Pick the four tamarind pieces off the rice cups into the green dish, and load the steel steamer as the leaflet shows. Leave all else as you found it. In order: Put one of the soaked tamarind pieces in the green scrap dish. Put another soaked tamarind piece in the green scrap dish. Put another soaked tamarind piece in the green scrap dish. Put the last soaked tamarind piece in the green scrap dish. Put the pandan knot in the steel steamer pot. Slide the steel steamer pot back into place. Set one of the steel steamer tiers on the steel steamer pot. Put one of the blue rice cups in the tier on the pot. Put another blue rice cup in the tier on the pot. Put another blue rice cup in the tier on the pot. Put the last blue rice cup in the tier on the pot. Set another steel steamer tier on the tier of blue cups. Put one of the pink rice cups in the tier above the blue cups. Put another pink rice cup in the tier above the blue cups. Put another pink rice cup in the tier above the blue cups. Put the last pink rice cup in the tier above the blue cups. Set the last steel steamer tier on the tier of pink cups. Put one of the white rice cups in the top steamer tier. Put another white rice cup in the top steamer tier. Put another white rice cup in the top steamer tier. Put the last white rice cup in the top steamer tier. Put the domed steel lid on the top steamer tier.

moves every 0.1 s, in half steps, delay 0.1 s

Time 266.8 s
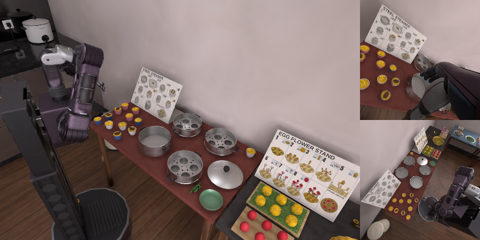C538 R390661519500600500588500547081t513490603i518589604m503590605r489590602l476588586e416590466

hold
Rm500499500
Ri498500500m500484499r500491501l500498501
Ri496500500m500463488r500464495l502480506
Ri496500500m501453468r502446473l505455497
Ri497500500m502465463r502457456l506449473
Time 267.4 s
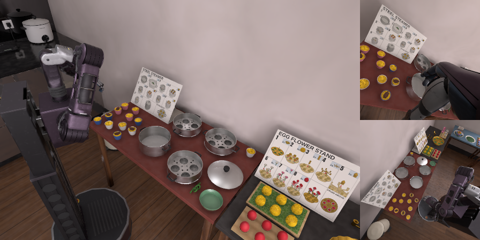C538 R390661519500600500588500547073t513490603i515589604m503562599r489565601l477575591e416590466

Rl503468461
Rm501496489l502490471
Rm500499494
Rr500500496l501500495
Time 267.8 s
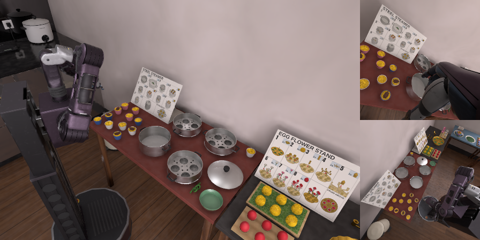C538 R390661519500600500588500547061t513489603i513589604m505537567r491533560l482532555e416590466

R498502499499500502500m500500497r500501497
R495508497499504509500r500501497
R485518494497510521500l500500499e512506503
R474528489492518537500e519508504
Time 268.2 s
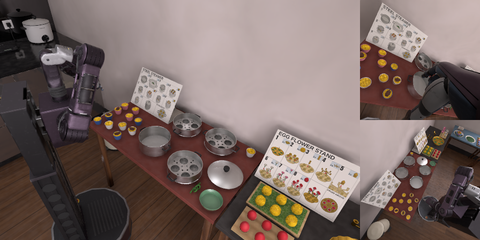C538 R389662518496600499589504545061t513489603i513589604m505536563r491534556l482533551e417591466

R461534484490526552500e529512506
R449536481487536565500e540518507
R437530481483546576500e548526510
R427518486478560587500e554532511
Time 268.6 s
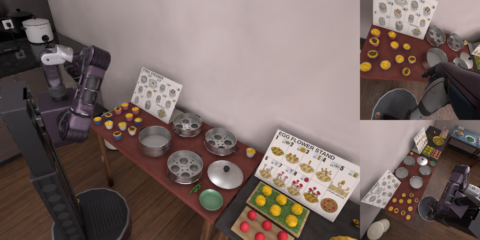C538 R381668515463593496589536528061t513489603i513589604m505536562r491534556l482533550e422593467

R422500498472574593500e559538510
R425482513465588598500e563544512
R437468535457600600500e566552511
R463460557449608598500e567558509
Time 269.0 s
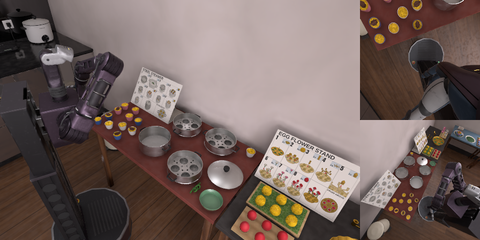C538 R361666516413545522537587469061t513489603i513589604m505536562r491534556l482533550e434601470

R492462577438614596500e568566508
R525478592426622593500e564570506
R557504595418622586500e559572503
R583538587410622581500e557578502
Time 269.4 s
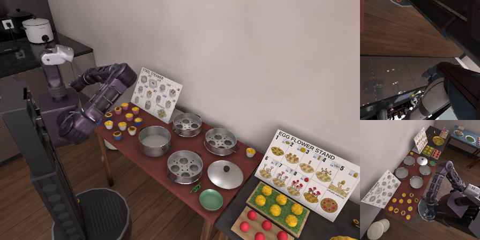C538 R362659534439517577441555441061t513489603i513589604m505536562r491534556l482533550e446613472

R596572569407616575500e551578500
R600600543404608564500e543578498
R594618514403602556500e536574494
R586636484399596549500e533572492
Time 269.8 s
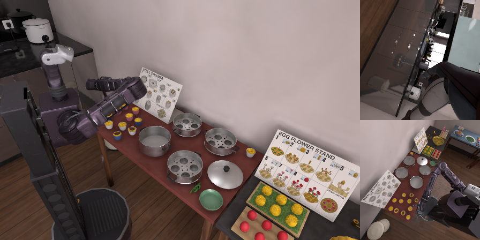C538 R383675547490556582401489495061t513489603i513589604m505536562r491534556l482533550e456628472

R566630460406582540500e525566494
R545614448417568530500e520556493
R530598441427556521500e515550495
R518574443441544516500
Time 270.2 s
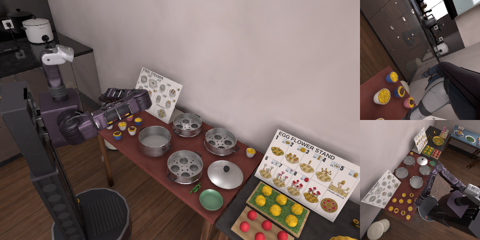C538 R397703537504595530422484561061t513489603i513589604m505536562r491534556l482533550e462642471

R510552452456530511500
R503534467471520506500e504514498
R500516484485510502500e499510502
Re500504500
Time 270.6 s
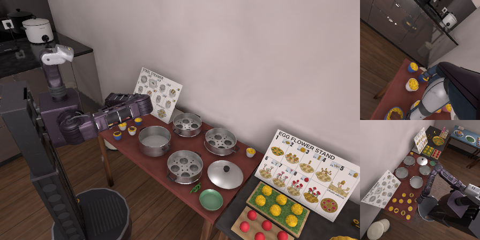C538 R399714527500600501437499578061t513489603i513589604m505536562r491534556l482533550e464648470

hold
hold
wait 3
R496500500
hold
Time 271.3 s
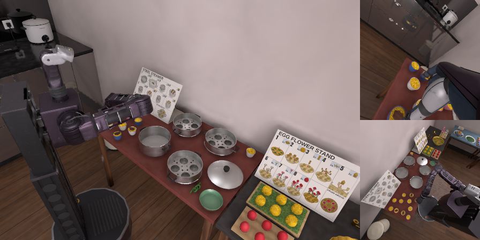C538 R399714527500600500438500578061t513489603i513589604m505536562r491534556l482533550e464649470

hold
hold
E502507
E508530
E517561
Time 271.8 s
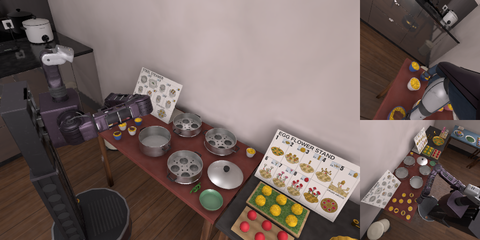C538 R399714527500600500438500578061t513489603i513589604m505536562r491534556l482533550e464649470

E525589
E528601
E525591
E516561
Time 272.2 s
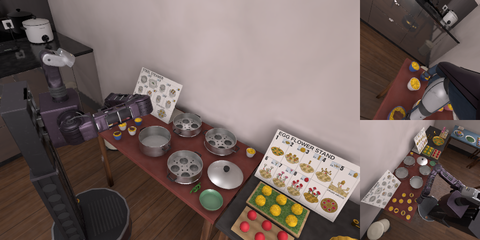C538 R399714527500600500438500578061t513489603i513589604m505536562r491534556l482533550e464649470

hold
hold
hold
hold
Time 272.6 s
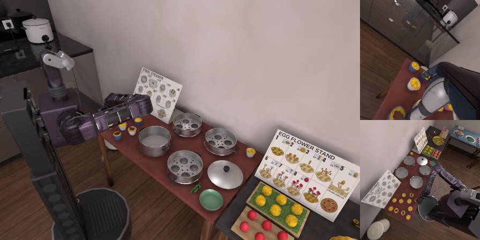C538 R399714527500600500438500578061t513489603i513589604m505536562r491534556l482533550e464649470

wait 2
R516502505500504500500t500504501i500496501
R536506509500508500500t500509499i500490498
R558514511500512500500t500511496i500486493
R573522515500516500500t500513490i500486487
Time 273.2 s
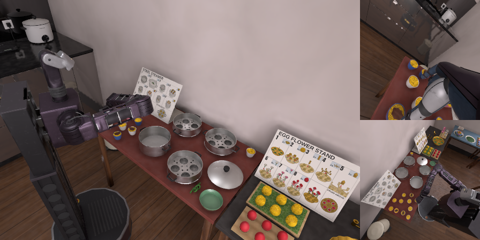C538 R402714528500600500440500580054t513494604i513583605m505536562r491534556l482533550e465649468

R584526517498520499500t500512490i500492492
R587526519498520499500t500509498i500494499m500500499r500500499l500500499
R587528519500520500500t500501497i500499497m500501500r501500500l500500499e512510476
R586528518501520498500t500503498i500497499m500500499r501500500
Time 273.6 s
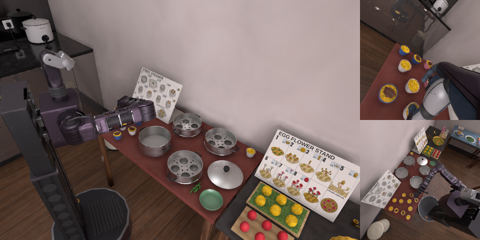C538 R420719532500600499451500587031t513509595i513569595m505536562r491534555l482533550e468652462

R584528517501520498500t501513496i502489496m500500498r500500498l500500499
R577528516501518498500t500498498i500501498m500500501r499500500l500500501
R561530514500514500500t500497498m500500501
R544530510500512500500i499507500
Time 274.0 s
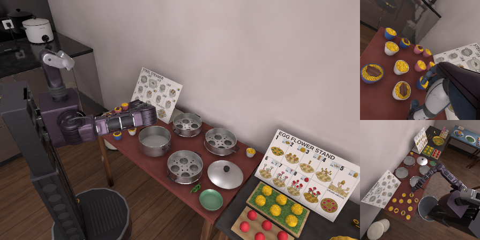C538 R437725536500600500463500593021t513516593i514562592m505537561r492534554l482533549e470656458

R522520505
hold
hold
hold
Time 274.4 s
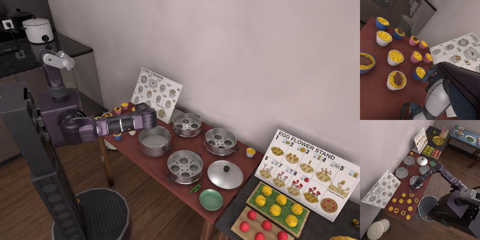C538 R443730537499600500468500595030t513510591i513568592m505537562r491534555l482533550e470659457

hold
hold
B501500506
B503501518
B505501531
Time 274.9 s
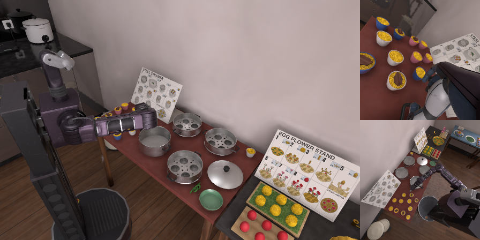C538 R443730537499600500468500595030t513510591i513569592m505537562r491534555l482533550e471659458

B507502542
B509502553
B510503561
B511503568
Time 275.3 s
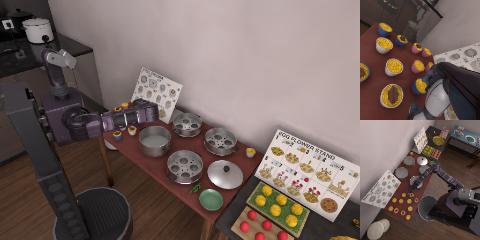C538 R435730548499600500457500590030t513510591i513569592m505537562r491534555l482533550e472659473

B512503574
B513503577
B513504578
B513504576
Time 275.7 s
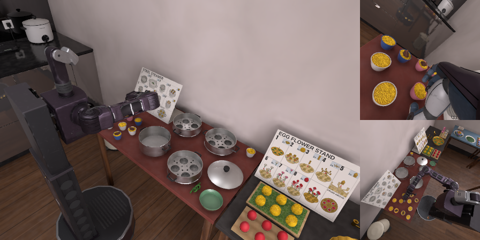C538 R420730563499600500441500581030t513510591i513569592m505537562r491534555l482533550e469659499

B512503572
B511503567
B510502561
B508502550
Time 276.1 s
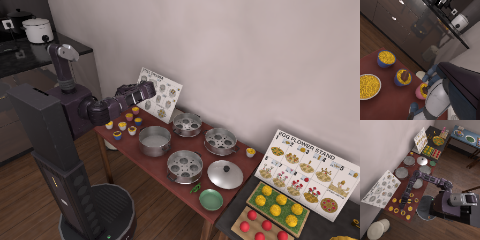C538 R396730578499600500423500564030t513510591i513569592m505537562r491534555l482533550e461659524

B507502540
B505501527
B502500515
hold
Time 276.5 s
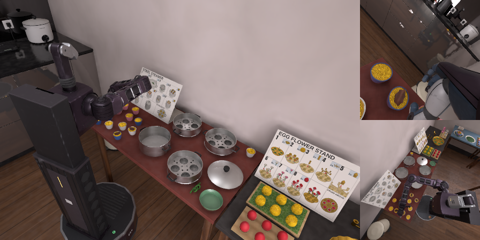C538 R383730583500600500416500554030t513510591i513569592m505537562r491534555l482533550e455659538

hold
hold
hold
E498500
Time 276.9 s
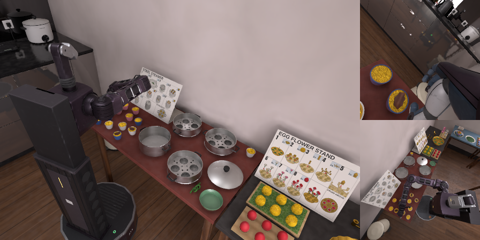C538 R382730583499600500415500553030t513510591i513569592m505537562r491534555l482533550e454659539

E482499
E452497
E419496
E394494
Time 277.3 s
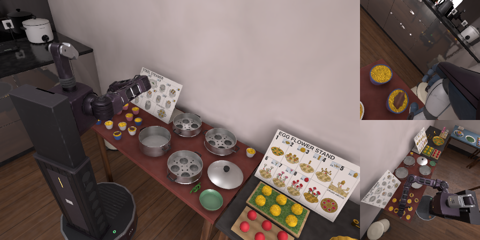C538 R382730583499600500415500553030t513510591i513569592m505537562r491534555l482533550e454659539

E387494
E401495
E432496
hold
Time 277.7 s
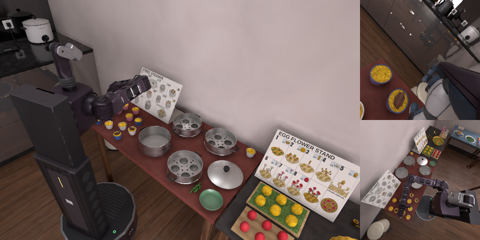C538 R382730583499600500415500553030t513510591i513569592m505537562r491534555l482533550e454659539

hold
hold
hold
hold
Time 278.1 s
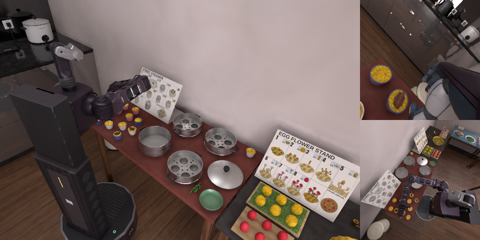C538 R382730583499600500415500553030t513510591i513569592m505537562r491534555l482533550e454659539

hold
R497522497500498500500
R498546496500494500500
R500562497500492500500
R499564499500492500500
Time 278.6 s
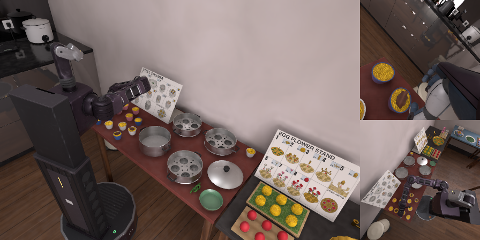C538 R382734582499600500414500551030t513510591i513569592m505537562r491534555l482533550e453663539

R499558499501494499500
R499548499501494499500
R497536497
R497522497
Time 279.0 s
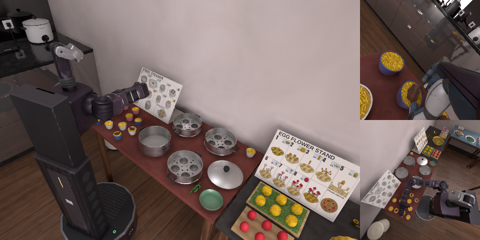C538 R382745582500600500412500547030t513510591i513569592m505537562r491534555l482533550e451672538

R499510499
hold
R500500500
Re497494503
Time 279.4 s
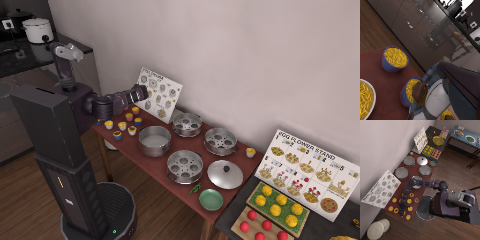C538 R382750582500600500411500546030t513510591i513569592m505537562r491534555l482533550e450674538

hold
hold
Rt500502499i500495500
Rt500503499
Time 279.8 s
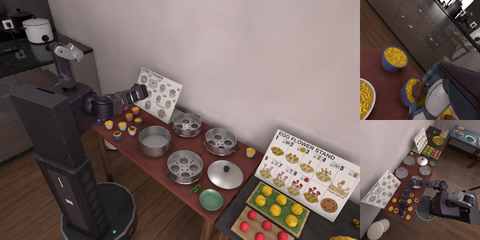C538 R382750582500600500411500546030t513510591i513568592m505537562r491534555l482533550e450673539

Rt500506500i500495500
Ri501495500
Rt500499500i500499500
Rt500501499i500497499m500500498r500500499l501500498
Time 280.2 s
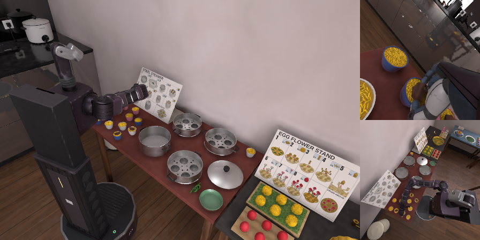C538 R382750582500600500411500546024t513514591i513564592m505537562r491534555l482533550e450673539

Rm500500497r500500498
R497494500t500503499
R499488499i500497499m500500497r500500498l500500498
R504472496500502500500r500500498
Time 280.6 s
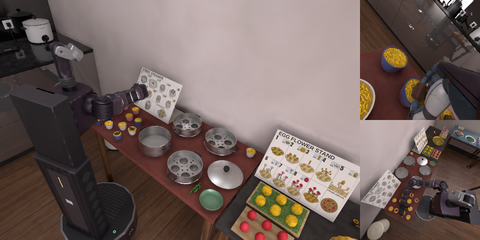C538 R382749582500600500411500546024t513514590i513563592m505537559r491534554l482533548e450673539

R515460489500508500500
R541460472500520500500t500501500r500501498l500501499e561482468
R565466454500530500500e583500446
R583472443500534500500
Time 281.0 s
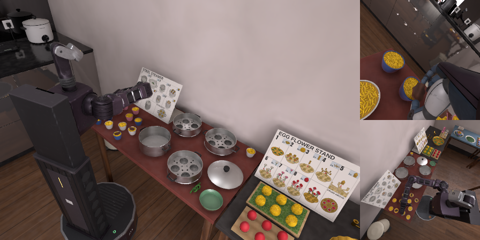C538 R388742578500600500416500555023t513514590i513563591m505537558r491534551l482533547e457669536

R587476439500536500500
R587482436499538499500
R586484434499538499500
R586486434499538501500
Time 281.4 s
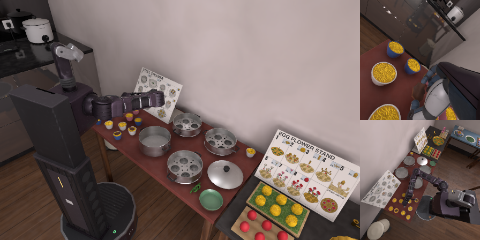C538 R407737566500600500434500575023t513514591i513563591m505537558r491535551l482534546e476671519

R585486432499538501500
R585488432499536499500e549488394
R584488430499536499500
R584488430499538499500
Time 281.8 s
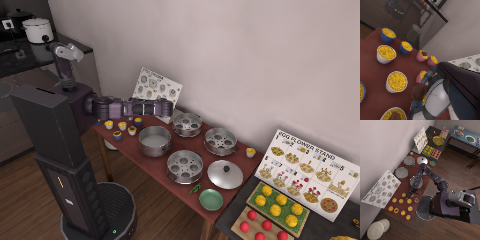C538 R426734552499600501457499590023t513514591i513563591m505537558r491535551l482534546e489671496

R584488427499538499500
R582488429499538499500
R582490429499538499500
R581490428499536499500
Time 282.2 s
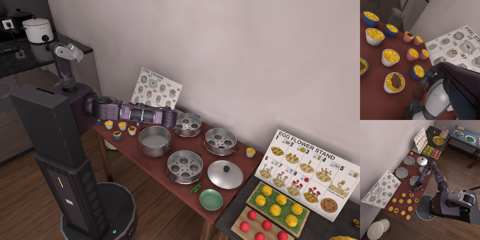C538 R442732539499600500480499598023t513514591i513563591m505537558r491535551l482534546e494667471

R581490425499536499500
R581490425500538500500
R579490426500538500500
R581490425499538499500e459464399
